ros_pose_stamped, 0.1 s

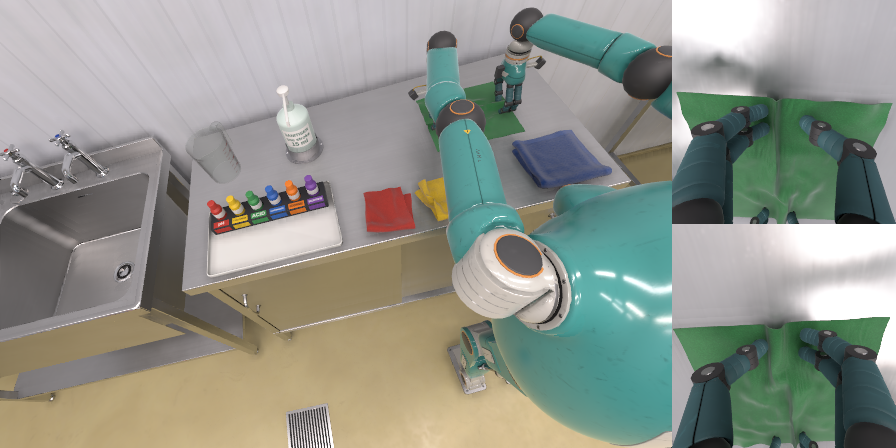R 625 -109 917, -1 0 -100, -100 4 1, 34, tips 0 -26 145, 12 26 146, -12 24 146. L 632 99 917, 0 0 -100, 100 -3 0, 34, tips 0 26 145, 12 -25 146, -12 -24 146. Base. Camera -119 417 1665, 53 6 -85, -18 -97 -18
right_pose: {position: {x: 0.6249, y: -0.1092, z: 0.9171}, orientation: {x: 0.693, y: -0.721, z: -0.003, w: 0.003}}
right_gripper: {position: 0.0341}
right_thumb: {thumb_x: 0.0000, thumb_y: -0.0265, thumb_z: 0.1453}
right_index: {index_x: 0.0115, index_y: 0.0255, index_z: 0.1462}
right_middle: {middle_x: -0.0115, middle_y: 0.0239, middle_z: 0.1465}
left_pose: {position: {x: 0.6321, y: 0.0990, z: 0.9170}, orientation: {x: 0.718, y: 0.696, z: -0.002, w: 0.001}}
left_gripper: {position: 0.0336}
left_thumb: {thumb_x: 0.0000, thumb_y: 0.0262, thumb_z: 0.1453}
left_index: {index_x: 0.0115, index_y: -0.0251, index_z: 0.1460}
left_middle: {middle_x: -0.0115, middle_y: -0.0239, middle_z: 0.1463}
base: {forward: 0.0000, left: 0.0000, turn_left: 0.000}

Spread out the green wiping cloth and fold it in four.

right_pose: {position: {x: 0.6249, y: -0.1098, z: 0.9151}, orientation: {x: 0.693, y: -0.721, z: -0.003, w: 0.005}}
right_gripper: {position: 0.0256}
right_thumb: {thumb_x: 0.0000, thumb_y: -0.0215, thumb_z: 0.1453}
right_index: {index_x: 0.0115, index_y: 0.0215, index_z: 0.1462}
right_middle: {middle_x: -0.0115, middle_y: 0.0189, middle_z: 0.1465}
left_pose: {position: {x: 0.6326, y: 0.0994, z: 0.9150}, orientation: {x: 0.718, y: 0.696, z: -0.003, w: -0.001}}
left_gripper: {position: 0.0256}
left_thumb: {thumb_x: 0.0000, thumb_y: 0.0211, thumb_z: 0.1453}
left_index: {index_x: 0.0115, index_y: -0.0222, index_z: 0.1460}
left_middle: {middle_x: -0.0115, middle_y: -0.0207, middle_z: 0.1464}
base: {forward: 0.0000, left: 0.0001, turn_left: 0.000}
